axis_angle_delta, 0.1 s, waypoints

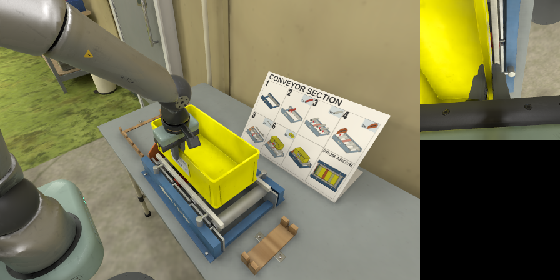R 422 -13 193, 0 21 -98, -100 -2 0, 7. Base. Camera 227 -476 657, 42 63 -65, 80 -60 -6

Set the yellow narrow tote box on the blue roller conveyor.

position: 0.0 -0.1 -2.1; rotation: 0.07 -1.00 -0.02 0.9; gripper: 0.0
base: 0.0 0.0 0.0
